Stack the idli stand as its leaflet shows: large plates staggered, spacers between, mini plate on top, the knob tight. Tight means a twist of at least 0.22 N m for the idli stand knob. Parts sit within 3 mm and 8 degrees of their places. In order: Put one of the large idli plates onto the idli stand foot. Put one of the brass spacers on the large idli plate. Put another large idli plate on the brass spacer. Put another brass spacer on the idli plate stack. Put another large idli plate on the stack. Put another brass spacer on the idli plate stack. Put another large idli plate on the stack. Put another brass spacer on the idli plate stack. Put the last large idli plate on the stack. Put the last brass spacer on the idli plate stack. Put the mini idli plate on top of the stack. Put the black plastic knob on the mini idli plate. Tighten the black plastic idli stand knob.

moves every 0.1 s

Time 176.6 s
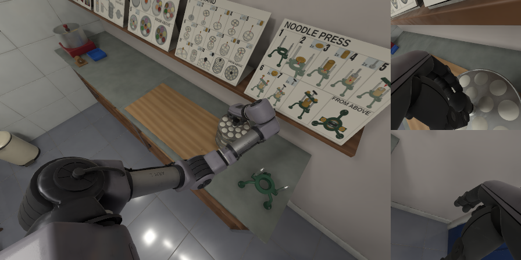C557 R620641216507599490589499545096t515488623i526605624m505606625r484606622l460602603e540646187 L552650363500600500536500407028t515475624i522432625m505432625r488459560l473461555e502627290 E556557

Lr500499497
Lr500499497l500499498
hold
L500500501500503500500
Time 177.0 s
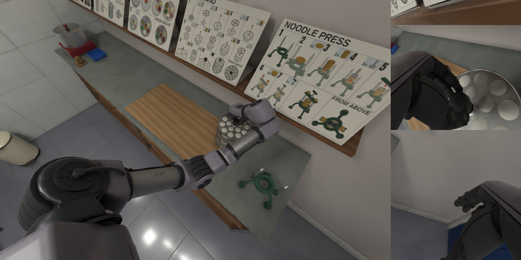C557 R620641216507599489589499545096t515488623i526605624m505606625r484606622l460602603e540646187 L552650363500600500536500407028t515475624i522432625m505432625r488457556l472460552e502627290 E556557

L500500500500518500500
L499500500500536499500
L499500500500550499500t501491498l500500499
L499500500500556500500
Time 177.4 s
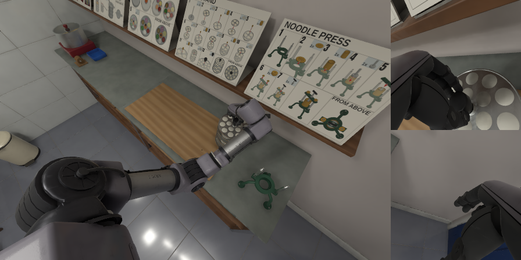C557 R620641216507599490589499545096t515488623i526605624m505606625r484606622l460602603e540646187 L552650363500600500494500400028t516475624i522432625m505432625r488457556l472460551e495634288 E556557

L499500501500559500500t500492498m500503499
L499500501500559500500
L499500501500560499500
L499500501499560499500t500490498i500505499m500504499
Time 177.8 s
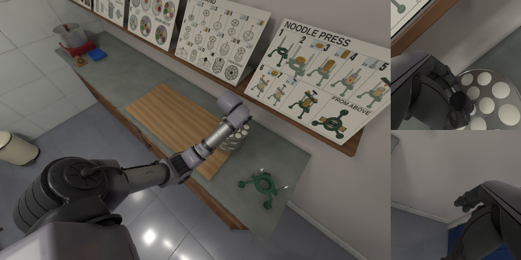C557 R620641216507599490589499545096t515488623i526605624m505606625r484606622l460602603e540646187 L552650363499600500423500436028t516476624i522432625m505432625r488457556l472460551e482638298 E556557

L499500501499560500500t500488498
L499500501499559500500i500506499
L499500501499559499500t499489498
L499500502499559499500t499492498i500504499m500503499
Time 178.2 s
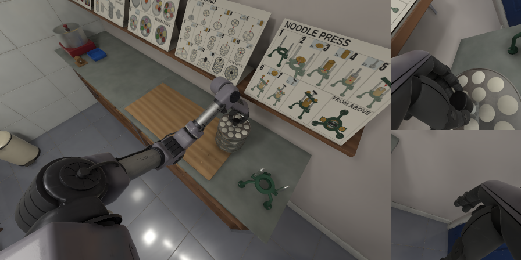C557 R620641216507599490589499545096t515488623i526605624m505606625r484606622l460602603e540646187 L552650363499600501401499515028t516475624i522431625m505432625r488457556l472460551e477630314 E556557

L500500502499555500500t500498500i500502500m500501500
L500500501499544500500t500501500i500500499m500500499
L500500500499511500500i500500499m500499500
L499500500499475500500t499501500
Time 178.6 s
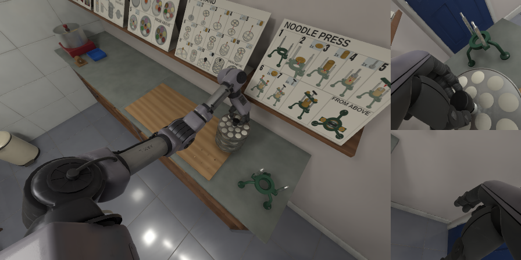C557 R620641216507599490589498545096t515488623i526605624m505606625r484606622l460602603e540646187 L552650363500600500423500564031t517477625i523430625m505432625r488457556l472460551e485617320 E556557

L498502499500452501500i500499500m500498500
L499501499500444500500t500503500i500497501m500497500
L501500499500441500500m500497500
L501500499500441500500t500503500i500498500r500500501l500500501
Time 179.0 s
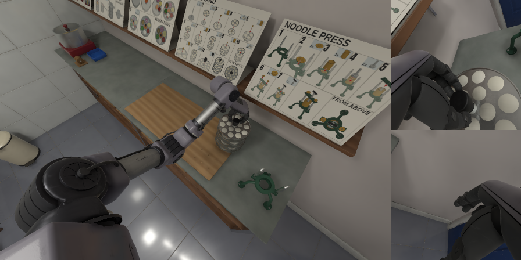C557 R620641216507599490589499545096t515488623i526605624m505606625r484606622l460602603e540646187 L551650363499600500400499496036t516479625i523427626m505428625r488457556l472460551e476632311 E556557

L501500499500441500500t499501500r500502505l500501504
L501500499500441500500t499501500r500503506l501502505
L501500499500440500500r500502506l501502506
L501501500501439501500r500500505
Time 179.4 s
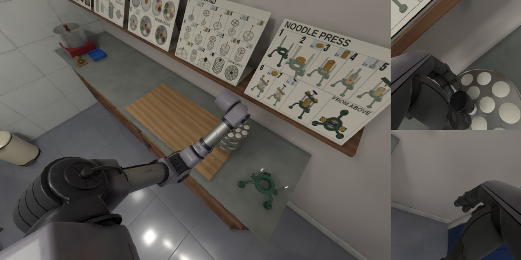C557 R620641216507599489589499545096t515488623i526605624m505606625r484606622l460602603e540646187 L552650363501600499436500423038t516480625i523426625m505427625r489460562l473462556e484638295 E556557

L501501500501440501500r500500503l500500503
L502500500500441501500t500498500i500502500m500501500r500500502l500500502
L502500499500446502500t500495500i500505500m500504500
L501499500500454502500m500504500
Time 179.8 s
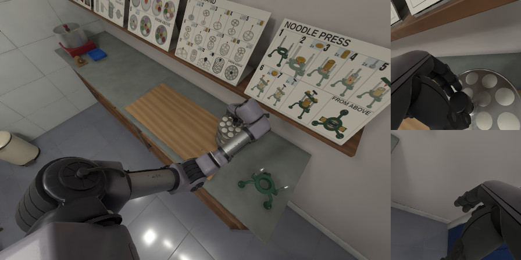C557 R620641216507599489589499545096t515488623i526605624m505606625r484606622l460602603e540646187 L552650363501600499512499401035t516478625i523428625m505428625r489460566l473462559e497632289 E556557

L500499500501472502500t500495499i500502500m500502500
L500499500501492501500t501487497i500504499m500504499r500500498l500500498
L500500499500517500500t501484496i500505498m500505498r500500497
L500501500499536500500t501484496i499507498m500506498r500500497l500500497
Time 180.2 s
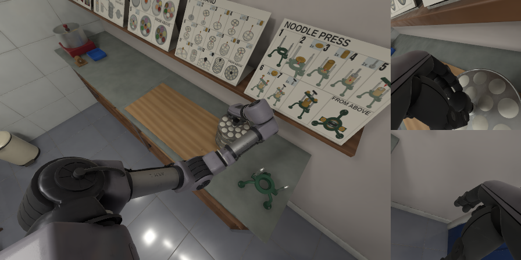C557 R620641216507599489589499545096t515488623i526605624m505606625r484606622l460602603e540646187 L552650363500600500533500406029t515475624i522431625m505431625r489460565l473462558e500629289 E556557

L499500501500549500500t501486497r500500497
L499500501500556500500t501487497r500500497l500500498
L499500500500560500500t501486497r500500497l500500498
L499500500500560500500t501487497r500499497l500500498
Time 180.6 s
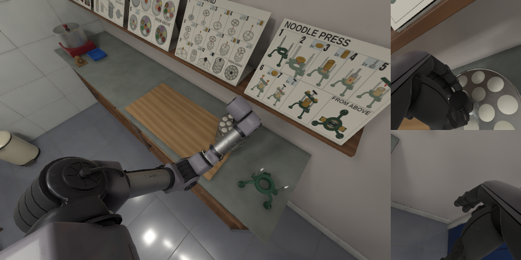C557 R620641216507599490589499545096t515488623i526605624m505606625r484606622l460602603e540646187 L552650363500600500455499411028t515474624i522431625m505432624r489460560l473462555e488637291 E556557

L500500501500559499500t500488497i500506499m500504499r500499497l500500498
L500500501500561499500t500489497i500505499l500499498
L499500501500561499500m500503499r500499498l500499498
L500500501499560500500t500490498l500499498
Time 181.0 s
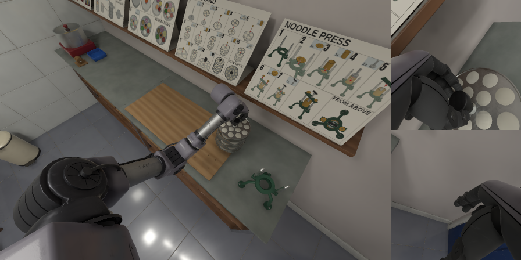C557 R620641216507599490589499545096t515488623i526605624m505606625r484606622l460602603e540646187 L552650363500600501407500463028t515474624i522431625m505432625r488459557l473462553e477636306 E556557

L500500501499560500500r500499499
L500500501499559500500t500493499i500504500
L500500501499554499500t500497500i500501500m500501500
L500500501499548499500t500500499i500499500m500499500r500501500l500500501
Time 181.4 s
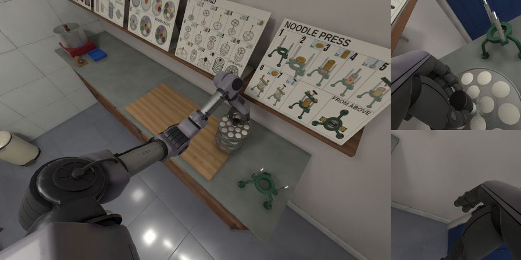C557 R620641216507599490589499545096t515488623i526605624m505606625r484606622l460602603e540646187 L552650363500600501414499552029t516475624i523430625m505431625r488458556l473461551e482621319 E556557

L499500499499529500500t499501500
L499499499499513500500m500499500
L499500499t499501500i500499500m500499500
Lt500502500i500498500m500497500
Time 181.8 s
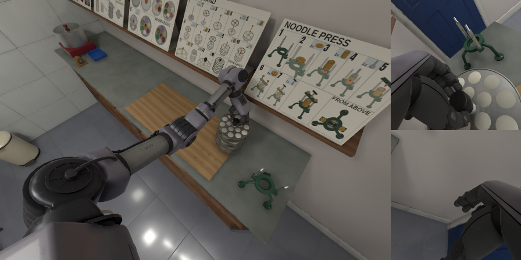C557 R620641216507599489589499545096t515488623i526605624m505606625r484606622l460602603e540646187 L551650363501600500431500572032t515476624i523429625m505430625r488459556l473461552e488614321 E556557

L500500500500497501500m500497500
L500500500500481501500t500502500m500498500r500500501
L500501500500463500500t500502500r500501505l500501504
L499502499500450500500r500501505l500501505
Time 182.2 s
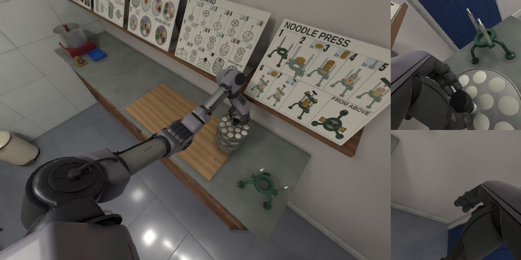C557 R620641216507599490589499545096t515488623i526605624m505606625r484606622l460602603e540646187 L552650363500600500415500553036t515478624i523427625m505427625r488459558l473462553e483621319 E556557

L500501498500444500500i500499500r500501506l500501505
L501500498500442500500t500501500r500500505
L501500499500440499500l500500502
L501500500500441499500r500500502
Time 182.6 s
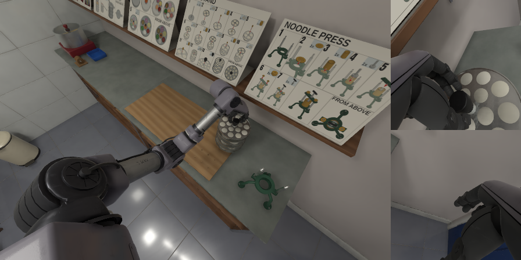C557 R620641216507599490589499545096t515488623i526605624m505606625r484606622l460602603e540646187 L551650363500600499403500475038t515480624i523426625m505427625r489460565l473463559e476635307 E556557

L501500500500441500500
L501500500500440501500r500500501
L501501499501440501500
L501501499501440502500
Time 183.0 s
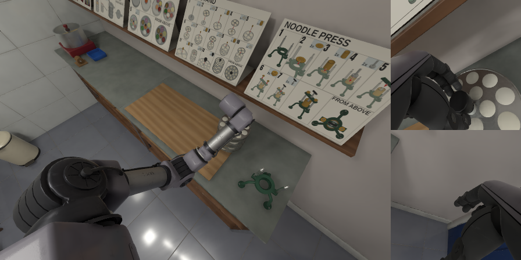C557 R620641216507599489589499545096t515488623i526605624m505606625r484606622l460602603e540646187 L552650363501600499454500411038t515480624i523426625m505427625r489460566l473462559e487638292 E556557

L502500500500441502500t500499500i500501500
L502499500500446502500t500495500i500504500m500504500
L501499500501453501500
L500500500501471501500t500499500i500501500m500501500
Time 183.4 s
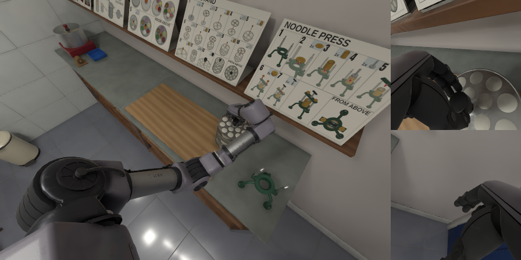C557 R620641216507599489589499545096t515488623i526605624m505606625r484606622l460602603e540646187 L552650363501600500520500402033t515477624i523429625m505429625r489460566l473462559e500629289 E556557

L500500500500492501500t501493499i500502500m500501500r500500499
L500500500499517501500t502484496i500506498m500505498r500500497l500500498
L500501500499536501500t502476492i499511497m500510496
L499500500500550500500t502479494i499509498m500509497r500500497l500500497
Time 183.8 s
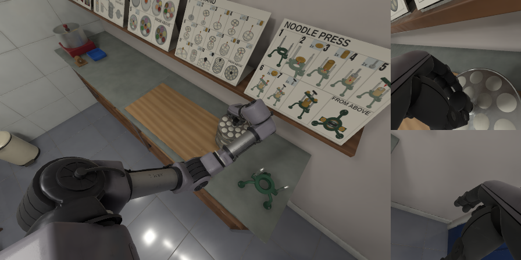C557 R620641216507599489589499545096t515488623i526605624m505606625r484606622l460602603e540646187 L552650363500600500522500402028t515474624i522431625m505431624r489460564l473462558e498631288 E556557

L499500501500557500500i499510498m500509498r500500497
L499500501500560499500l500500498
L499500501500561499500t500482495i499508498m500507498r500500497l500500498
L499500501500561499500t500485496i500506499m500505498l500500498
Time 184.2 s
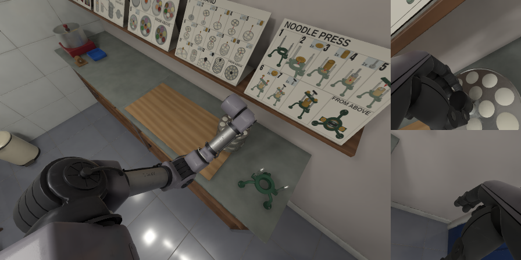C557 R620641216507599490589499545096t515488623i526605624m505606625r484606622l460602603e540646187 L552650363500600499438499422027t516474624i522432625m505432624r489460560l473462555e485638294 E556557

L499500501500560500500t500487497i500505499m500504499r500499497l500499498
L499500501500561500500t499489497i500504499l500499498
L500500501499560499500t499490498m500503499r500499498l500499498
L500500501499560499500t499491498r500499498
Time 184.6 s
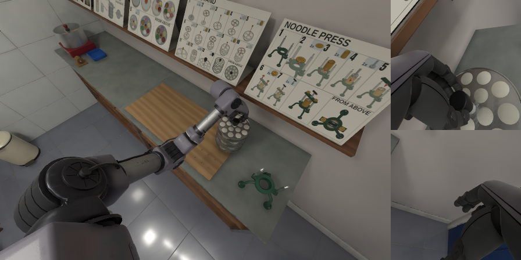C557 R620641216507599490589499545096t515488623i526605624m505606625r484606622l460602603e540646187 L552650363499600500400499493028t516474624i522431625m505431624r488459557l473461552e476633310 E556557

L500500501499560499500t499493499i500503500m500502500r500499499
L500500501499556499500t500498500i500501500m500501500r500500501
L500500501499545499500t501500500i500499500m500500501l500500501
L500500500499511500500t500501500m500499500r500501501
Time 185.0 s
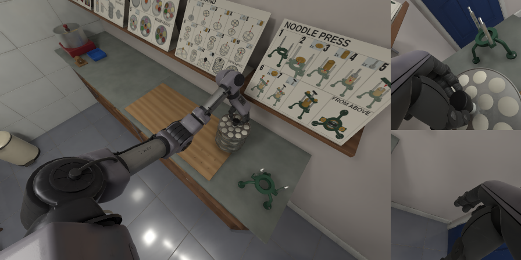C557 R620641216507599490589499545096t515488623i526605624m505606625r484606622l460602603e540646187 L552650363500600500422500563030t516475624i523430625m505431625r488458557l473461552e485618320 E556557

L500500499500476500500
L498502499500453500500t499501500i500499500m500498500
L499501498500443500500t500502500i500498500m500497500
L501500499500441500500i500498500m500498500
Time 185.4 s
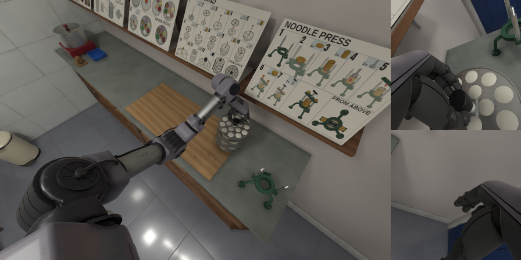C557 R620641216507599490589499545096t515488623i526605624m505606625r484606622l460602603e540646187 L551651363499600500401499516033t516477624i523428625m505428625r488459557l473461553e477629315 E556557

L502500499500441499500
L501500499500440499500t500502500r500501504l500501503
L501500500500441500500m500499500r500501506l500501504
L501500500501440501500r500501506l500501505
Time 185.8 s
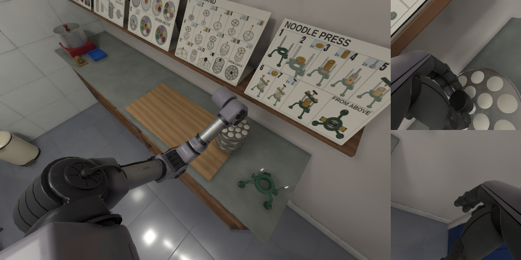C557 R620641216507599489589499545096t515488623i526605624m505606625r484606622l460602603e540646187 L552651363501600499421500438037t516479624i523427625m505427625r489460561l473462555e480638299 E556557

L501500500501440501500r500500504
L501500499500440501500r500500503l500500502
L502500500500441501500t499498500i500501500m500501500l500500502
L502500500500447502500t499496500i500504500m500504500l500500501
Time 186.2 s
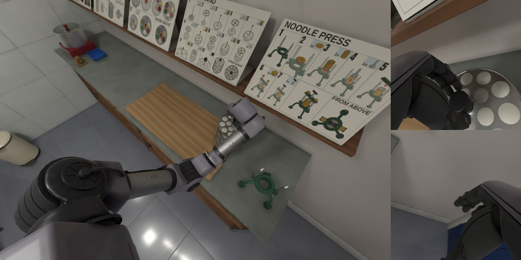C557 R620641216507599489589499545096t515488623i526605624m505606625r484606622l460602603e540646187 L552651363502600499484499401037t516479624i523427625m505427625r489460565l473462559e494634288 E556557

L501499500501454502500m500504500
L500499500501471501500t500499500i500499500m500499500
Lt501493498i500501499m500501499r500500499l500500499
L500500500500498501500t502485496i500505499m500505498r500500497l500500497
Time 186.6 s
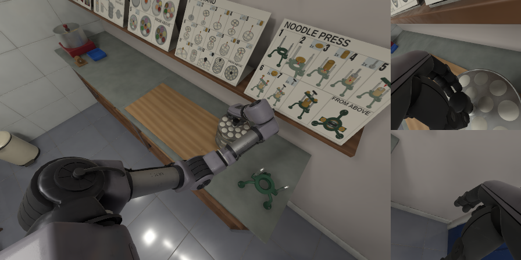C557 R620641216507599489589499545096t515488623i526605624m505606625r484606622l460602603e540646187 L552650363501600501537500407032t514476624i523429625m505429625r489460566l473462559e501628289 E556557

Lt503477493i499510498m500510497
Lt503475492i499511498m500510497r500500497l500500498
L500500501500503500500i499511498m500510497r500500497l500500498
L500500501499519500500t503477493l500500498
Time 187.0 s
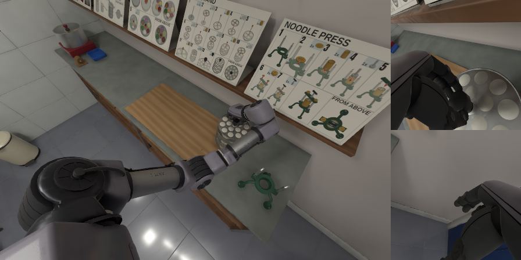C557 R620641216507599489589499545096t515488623i526605624m505606625r484606622l460602603e540646187 L552650363500600501536501407027t514473623i522431625m505432624r489460562l473462556e501627289 E556557

L500500501499537500500t503480495i499509498m500508498r500500497l500500498
L499500501500551500500t502483495i499507498m500506498l500499498
L499500501500557500500t502486497i500505499m500504499r500499497l500499498
L499501501500560500500t501490498i500503499m500502499l500499498
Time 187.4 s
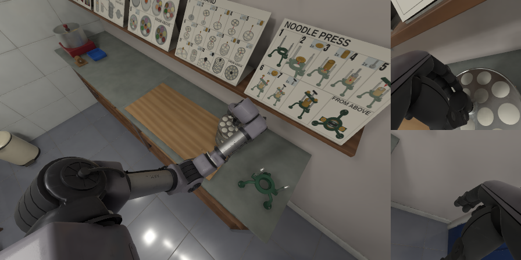C557 R620641216507599489589499545096t515488623i526605624m505606625r484606622l460602603e540646187 L552650363500600500475500403027t515474624i522431625m505432624r489460558l473462553e492636289 E556557

L500500501500560499500t500492498r500499498l500499498
L500500500500561499500i500502500m500501500r500499499
L500500500500560499500i500503500r500499499l500499499
L500500500500561499500t500488497i500505499m500503499r500498499
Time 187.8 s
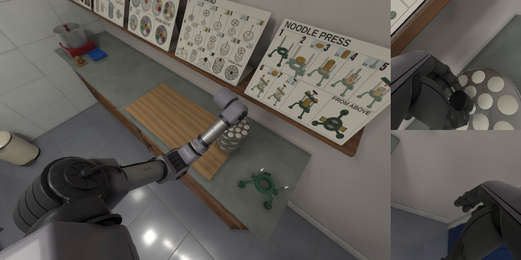C557 R620641216507599490589499545096t515488623i526605624m505606625r484606622l460602603e540646187 L552651363499600500412499452028t515475624i522431625m505431625r488458556l472460551e479637302 E556557

L500500501499561499500m500504499
L500500501499561500500t500487497i500506499
L500500501499560499500t500491498i500504499
L500500501499557499500t500497500i500502500m500501500
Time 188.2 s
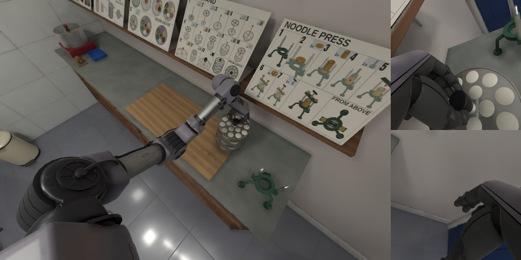C557 R620641216507599490589499545096t515488623i526605624m505606625r484606622l460602603e540646187 L552651363499600500406499534028t515474624i522431625m505431624r488457556l472460551e479626317 E556557

L500500500499545499500t500501500i500499500m500499500
L500500499500511499500
L500500499500476500500t499501500i500499500m500499500
L498502499500453500500t500501500m500498500
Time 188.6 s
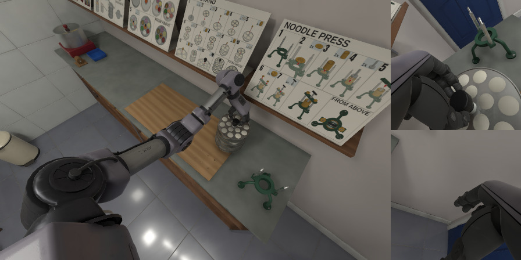C557 R620641216507599490589499545096t515488623i526605624m505606625r484606622l460602603e540646187 L551651363500600500415500553031t515476624i523429625m505430625r488457556l472460551e482621319 E556557

L500501499500444500500t500502500i500498500m500497500
L501500499500441499500
L501499499500441499500m500499500
L501500499500441500500t500502500r500502504l500501504
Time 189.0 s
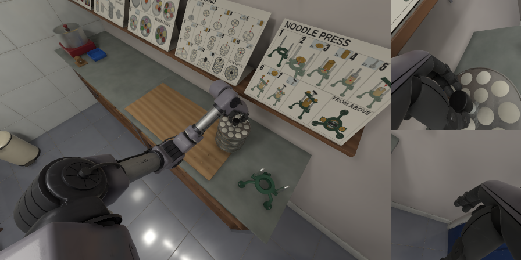C557 R620641216507599489589499545096t515488623i526605624m505606625r484606622l460602603e540646187 L551651363500600500403500475035t515478624i523427625m505428625r488457556l472460551e476635307 E556557

L501500499500440500500m500499500r500501505l501502505
L502500499501441501500r500501505l501502506
L501500500501441501500r500501505l500501504
L501500500500442501500r500501505l500500503
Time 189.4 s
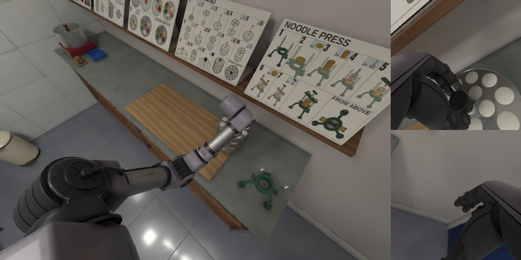C557 R620641216507599489589499545096t515488623i526605624m505606625r484606622l460602603e540646187 L552651363501600499445500417037t515479624i523427625m505427625r488458561l473462557e487638292 E556557

L501500500500441501500t500499500i500501500m500501500r500501504l500500502
L502500500500445502500t500496500i500504500m500504500
L502500500501453502500i500504500
L501499500501471501500i500503500m500504500
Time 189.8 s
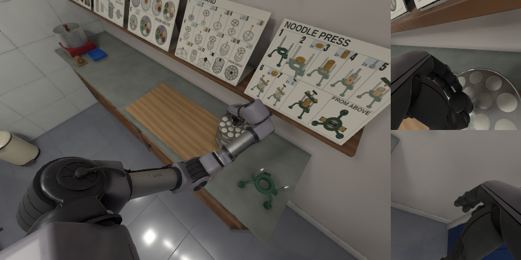C557 R620641216507599489589499545096t515488623i526605624m505606625r484606622l460602603e540646187 L552651363501600499520499402033t515477624i523429625m505429625r489460566l473462559e500629289 E556557

L500500500500492501500t501494499i500502500m500501500r500500499l500500499
L500500500500517501500t502484496i500506498m500505498r500500497l500500498
L499501500500536500500t502478494i499509497m500508497l500500497
L499500500500550500500t501481495r500500497
